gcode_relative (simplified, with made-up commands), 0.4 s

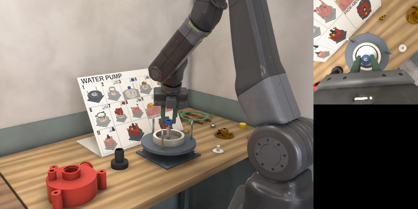R 455 -269 135, 16 -26 -95, -86 -51 -1, 28. Base. Camera 37 651 484, 43 -86 -28, -89 -46 1

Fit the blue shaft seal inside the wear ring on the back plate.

G91 G1 X-1.1 Y-1.8 Z-28.4 A0.0 B0.0 C0.0 S0.0
